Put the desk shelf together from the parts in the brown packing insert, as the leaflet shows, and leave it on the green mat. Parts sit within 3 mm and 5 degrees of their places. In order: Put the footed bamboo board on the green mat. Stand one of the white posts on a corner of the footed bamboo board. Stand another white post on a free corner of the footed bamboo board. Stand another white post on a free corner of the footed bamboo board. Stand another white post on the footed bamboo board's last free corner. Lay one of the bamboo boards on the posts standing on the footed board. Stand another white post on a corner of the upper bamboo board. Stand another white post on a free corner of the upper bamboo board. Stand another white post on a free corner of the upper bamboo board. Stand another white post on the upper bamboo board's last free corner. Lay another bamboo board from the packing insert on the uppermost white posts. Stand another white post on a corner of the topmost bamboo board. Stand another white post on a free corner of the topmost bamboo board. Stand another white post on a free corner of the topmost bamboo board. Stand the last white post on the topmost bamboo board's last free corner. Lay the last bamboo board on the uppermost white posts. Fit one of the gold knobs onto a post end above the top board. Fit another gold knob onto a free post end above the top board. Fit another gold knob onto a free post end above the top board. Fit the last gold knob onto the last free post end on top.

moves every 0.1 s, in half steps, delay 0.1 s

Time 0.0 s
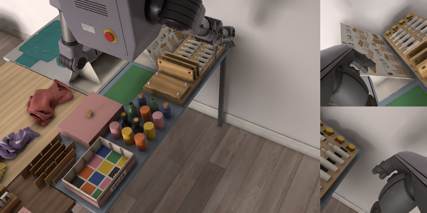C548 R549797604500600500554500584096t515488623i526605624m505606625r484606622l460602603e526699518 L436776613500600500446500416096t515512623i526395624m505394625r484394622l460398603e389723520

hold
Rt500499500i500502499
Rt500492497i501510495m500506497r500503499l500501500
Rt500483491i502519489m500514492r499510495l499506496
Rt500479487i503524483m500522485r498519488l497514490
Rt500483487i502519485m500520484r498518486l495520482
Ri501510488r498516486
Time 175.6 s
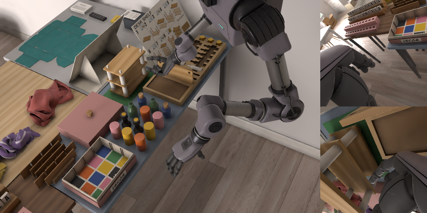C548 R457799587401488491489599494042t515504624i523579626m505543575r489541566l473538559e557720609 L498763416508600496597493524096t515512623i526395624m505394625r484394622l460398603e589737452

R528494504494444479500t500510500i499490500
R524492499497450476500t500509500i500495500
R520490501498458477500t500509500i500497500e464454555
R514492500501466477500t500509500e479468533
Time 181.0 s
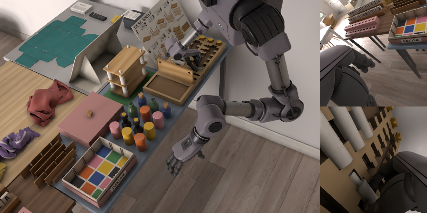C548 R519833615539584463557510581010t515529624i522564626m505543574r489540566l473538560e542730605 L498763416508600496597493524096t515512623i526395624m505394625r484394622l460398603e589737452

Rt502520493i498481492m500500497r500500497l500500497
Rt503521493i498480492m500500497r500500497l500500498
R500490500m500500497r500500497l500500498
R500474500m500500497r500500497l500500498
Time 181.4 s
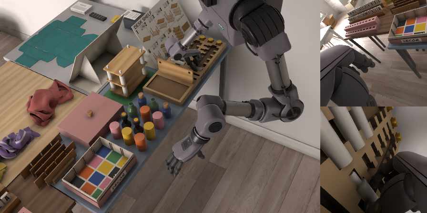C548 R519833615539584463557510581007t514531624i522563625m505544570r489540562l473538556e542730605 L498763416508600496597493524096t515512623i526395624m505394625r484394622l460398603e589737452

R497460500499498501500m500500497r500500497l500500498
R493450501497496503500
R476442498491490508500t506520493m500500497r500501498l500501498
R452432493484482515500
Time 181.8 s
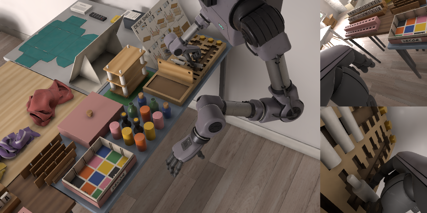C548 R519826615538584463556511582007t512532624i522563625m505544567r489540559l473538554e546725611 L498763416508600496597493524096t515512623i526395624m505394625r484394622l460398603e589737452

R428430485475474520500
R412434479469466526500m500501498r500501499l500501499
R402440474465462530500
R400444470464462529500
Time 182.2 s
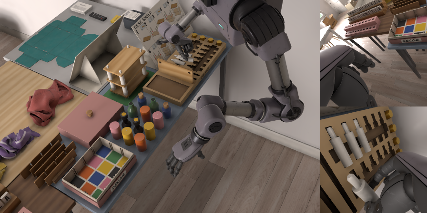C548 R504811612533583456536532588007t513532624i522563625m505544564r488541557l473539552e544713625 L498763416508600496597493524096t515512623i526395624m505394625r484394622l460398603e589737452

R398448467465460530500t506520493r500501499l500501499
R396456463465462530500
R394458463466462532500
R391458463466462532500
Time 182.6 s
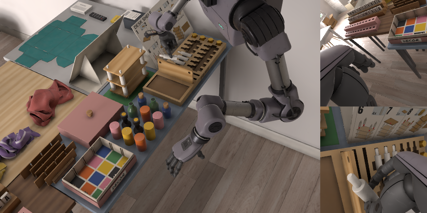C548 R482799604530578444500558581007t514532624i522563625m505545563r488542556l472540551e531700638 L498763416508600496597493524096t515512623i526395624m505394625r484394622l460398603e589737452

R392460464468462533500
R388460465466462537500
R389462473468466539500
R386466481468468541500
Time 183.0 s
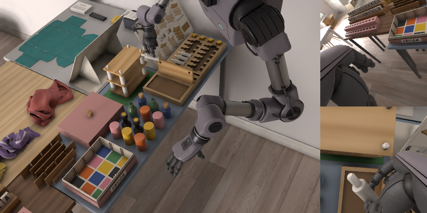C548 R458790596530570435462571560007t514532624i522563625m505545563r488542556l472540551e515691643 L498763416508600496597493524096t515512623i526395624m505394625r484394622l460398603e589737452

R389468487468470544500
R391468490470474547500
R398468491474478549500
R407472491477482549500
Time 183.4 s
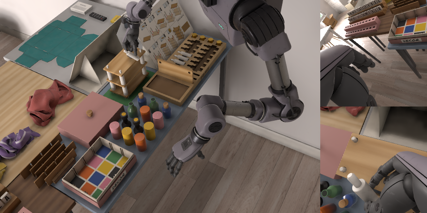C548 R435782592525562426430564531007t514532624i522563625m505545563r488542556l472540551e507691642 L498763416508600496597493524096t515512623i526395624m505394625r484394622l460398603e589737452

R413474492480484549500
R420474490483488546500
R428480491486490543500
R434490488486490543500
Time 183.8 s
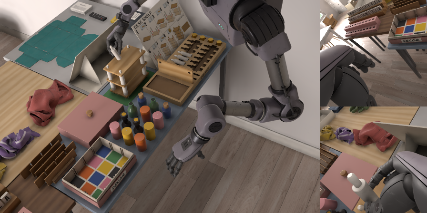C548 R415776589513558419408538512007t514532624i522563625m505545563r488542556l472540551e502698638 L498763416508600495597493524096t515512623i526395624m505394625r484394622l460398603e589737452

R449510487489492535500
R468532489494494522500
R485542492495498513500
R496538496t506520493i498479492r500501500
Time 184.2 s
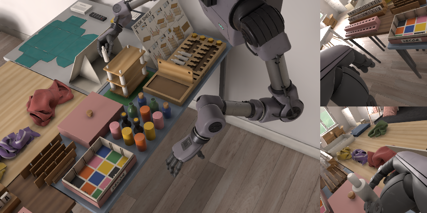C548 R403777587504553415401514504007t514532624i522563625m505545563r488542556l472540551e497710628 L498763416508600495597493524096t515512623i526395624m505394625r484394622l460398603e589737452

R500526500501500501500i498480493
Rt506513496i499486495
Rt505508498i499491497
hold
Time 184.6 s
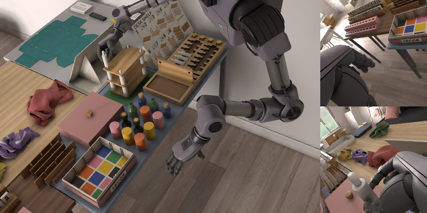C548 R403783586503552415401511504008t515531624i522564625m505545563r488543556l472540551e496715624 L498763416508600496597493524096t515512623i526395624m505394625r484394622l460398603e589737452

hold
R501500504t501510497
R501502507501500501500
R501506507
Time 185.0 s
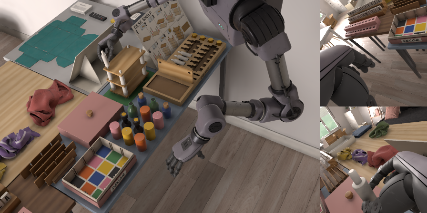C548 R403783587503553415401512504009t517530624i522564625m505545563r488543556l472540551e496714624 L498763416508600496597493524096t515512623i526395624m505394625r484394622l460398603e589737452

R500510503500500503500
R500510500
R500510500
R500512500
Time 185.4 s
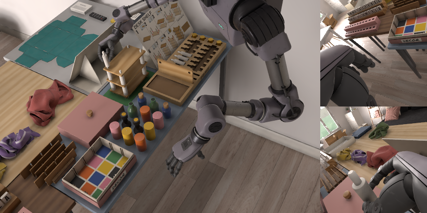C548 R403785588502553415401510504009t516530624i522564625m505545563r488543556l472540551e495715623 L498763416508600496597493524096t515512623i526395624m505394625r484394622l460398603e589737452

R500512500
R500512500
R501512501
R501508499
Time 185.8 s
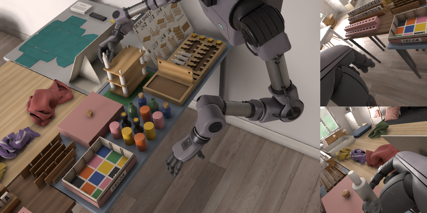C548 R403787588502553415401510504009t516530624i522564625m505545563r488543556l472540551e494717621 L498763416508600496597493524096t515512623i526395624m505394625r484394622l460398603e589737452

hold
Rt501510497
R501502501t501512497i499488497
Ri499488496
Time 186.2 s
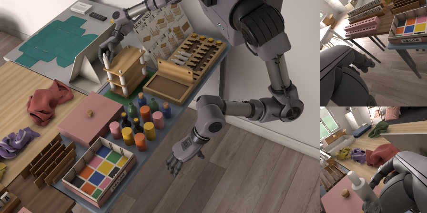C548 R403788588502553415401510504009t516530624i522564625m505545563r488543556l472540551e494717620 L498763416508600496597493524096t515512623i526395624m505394625r484394622l460398603e589737452

Rt501506499i500495499
Rt501500500i500501500
Rt501500500
Rt500499500i500501500
Ri500501500
Rt500498500i500502500
Rt500494500i501505500m500500502r500499501l500499501
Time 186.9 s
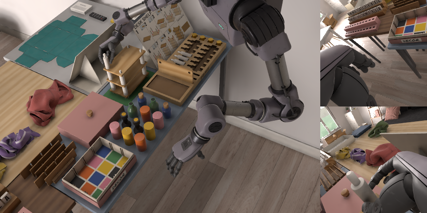C548 R403788588502553415401510504012t516528624i522566626m505545563r488543556l472540551e494717620 L498763416508600496597493524096t515512623i526395624m505394625r484394622l460398603e589737452

Rm500499506r500499505l500499504
Rt499496500m500500506r500499505l501498505
Rt499498500m500500506r500499505l500498505
Rm500500505r500499505l500499504
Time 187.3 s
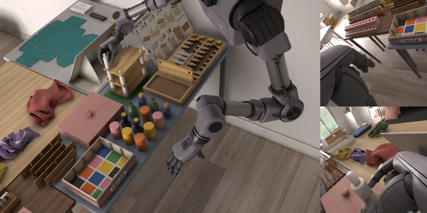C548 R403788588502553415401510504020t515523624i523571626m505544569r488542561l473538555e494717620 L498763416508600496597493524096t515512623i526395624m505394625r484394622l460398603e589737452

Rm500499504r500499504l500500503
R500494508r500499503l500500502
R499486523m500500502
R500480535501500499500l500500501
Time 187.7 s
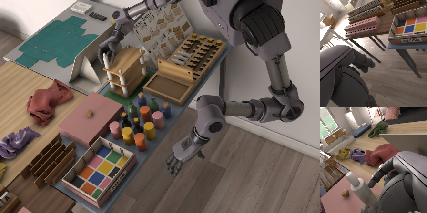C548 R403787589502553415401510504020t515522624i523571626m505543573r489540565l473538559e494717621 L498763416508600496597493524096t515512623i526395624m505394625r484394622l460398603e589737452

R503478541500502497500
R521482543502506484500
R544488547507510469500
R557494543511512459500
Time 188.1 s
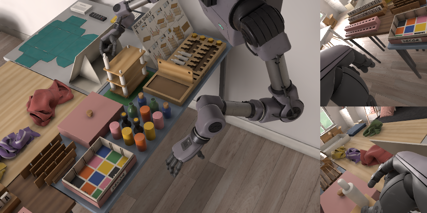C548 R406783598504554416402518507020t515522624i523571626m505544575r489540566l473538560e495711627 L498763416508600496597493524096t515512623i526395624m505394625r484394622l460398603e589737452

R553496533511512456500
R552494526514512454500
R550494524518514455500
R550494521521516455500
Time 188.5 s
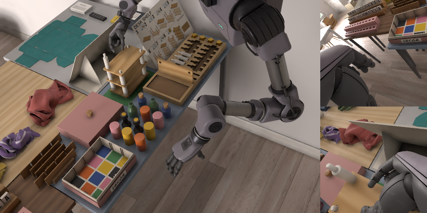C548 R419782605515559421414548520020t515522624i523571626m505544575r489540566l473538560e501698638 L498763416508600496597493524096t515512623i526395624m505394625r484394622l460398603e589737452

R553494519523518454500
R555496520525520454500
R559496524530524453500
R561500530532526456500
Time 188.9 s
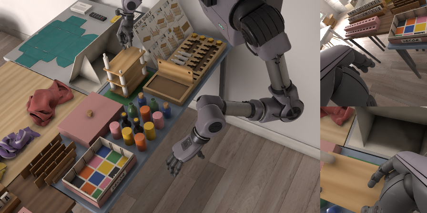C548 R431782610526566429439568541020t515522624i523571626m505544575r489540566l473538560e500684644 L498763416508600496597493524096t515512623i526395624m505394625r484394622l460398603e589737452

R565506540535528456500
R575518548535532459500
R585530552534534466500
R593540552531536471500
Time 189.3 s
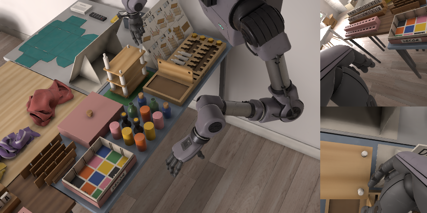C548 R447784619533573441474568569020t515522624i523571626m505544575r489540566l473538560e497675645 L498763416508600496597493524096t515512623i526395624m505394625r484394622l460398603e589737452

R597546551529538475500
R599550550529538478500
R596550547529536481500
R598550545527538482500
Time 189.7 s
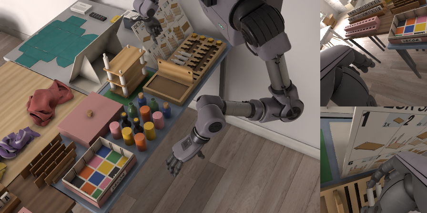C548 R468795631531579448507553585020t515522624i523571626m505544575r489540566l473538560e507682646 L498763416508600496597493524096t515512623i526395624m505394625r484394622l460398603e589737452

R599550544529538484500
R599552544530538483500
R595552543529536484500
R589556537529532487500
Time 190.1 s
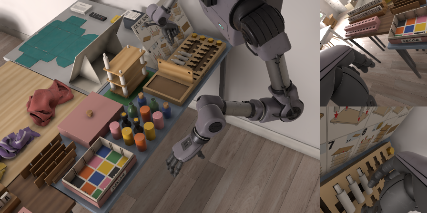C548 R490806641529586457538531587020t515522624i523571626m505544575r489540566l473538560e523695641 L498763416508600496597493524096t515512623i526395624m505394625r484394622l460398603e589737452

R584562534526530487500
R562562519519522491500
R536560510511512495500
R516552502506504497500
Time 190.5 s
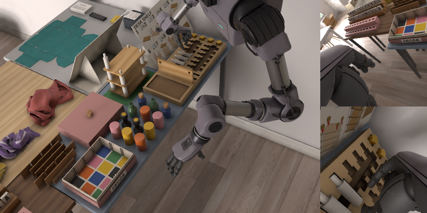C548 R506819647529590466557513581020t515522624i523571626m505544575r489540566l473538560e533710631 L498763416508600496597493524096t515512623i526395624m505394625r484394622l460398603e589737452

R501538499
R497524500
R500510500500500500500
hold
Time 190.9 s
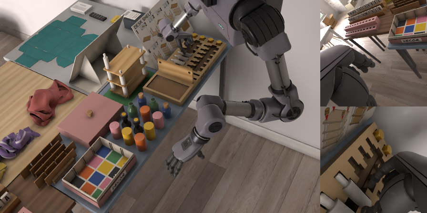C548 R507827647529590467557512581020t515522624i523571626m505544575r489540566l473538560e532719623 L498763416508600496597493524096t515512623i526395624m505394625r484394622l460398603e589737452

hold
Rt500501500i500499500
R497500500
R496504501t500507499i499493499m500500499l500500499
R496506501t500502500i500498500l500499500
R499506501t500504499i499496499l500500499
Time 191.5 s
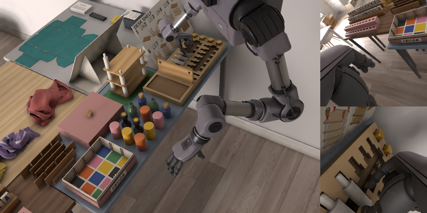C548 R507827647529590467557512581017t515524624i522568625m505544574r489540566l473538559e531720622 L498763416508600496597493524096t515512623i526395624m505394625r484394622l460398603e589737452

R500506500501500501500t500498500i500501500l500500501
R500508500t500503500i500497500l500501500
R500510500t501509498i499491498m500500498r500500498l500500498
R500510500t500499500i500502500m500500499r500500499l500500499
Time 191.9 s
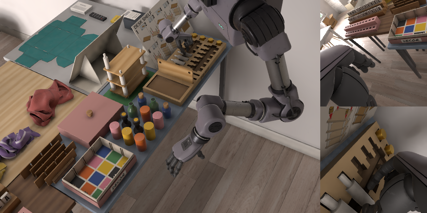C548 R506829647529590467557512581014t515526624i522566625m505544574r489540566l473538560e531721621 L498763416508600496597493524096t515512623i526395624m505394625r484394622l460398603e589737452

R499510499t500497501i501504501m500500501r500500501l500500501
R500510500
R500510500l500500501
R500510500t500499500
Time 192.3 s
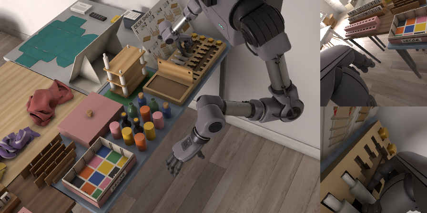C548 R506830647529590467557512581013t515527624i522566625m505544573r489540566l473538559e529723619 L498763416508600496597493524096t515512623i526395624m505394625r484394622l460398603e589737452

R500510500
R500510500
R500508500
hold
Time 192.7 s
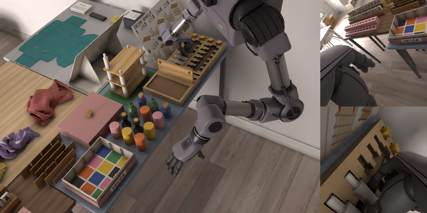C548 R506833647529590467557512581014t515526624i522567626m505544574r489540566l473538560e528725617 L498763416508600496597493524096t515512623i526395624m505394625r484394622l460398603e589737452

hold
hold
hold
hold
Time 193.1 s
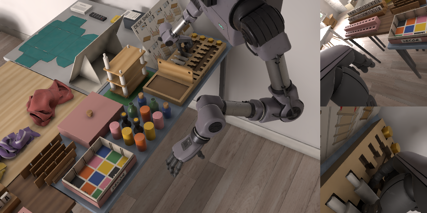C548 R506833647529590467557512581014t515526624i522567626m505544574r489540566l473538560e528725616 L498763416508600496597493524096t515512623i526395624m505394625r484394622l460398603e589737452

hold
hold
hold
hold
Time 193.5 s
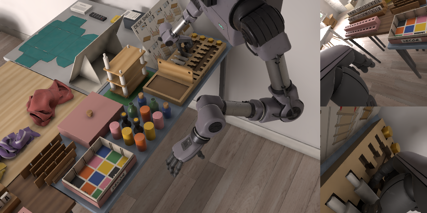C548 R506833647529590467557512581014t515526624i522567626m505544574r489540566l473538560e528725616 L498763416508600496597493524096t515512623i526395624m505394625r484394622l460398603e589737452

Ri500499500
Rt500504500i500496500
Rt500505500i500495500
Rt500505500i500495500
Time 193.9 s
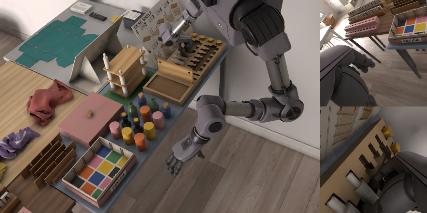C548 R506833647529590467557512581013t515527624i522565626m505544574r489540566l473538560e528725616 L498763416508600496597493524096t515512623i526395624m505394625r484394622l460398603e589737452

Rt500504499i499495499
Rt501511497i499488496m500500498r500500498l500500498
Rt502519494i498481492m500500497r500500497
Rt502521493i498479491m500500497r500500497l500500497
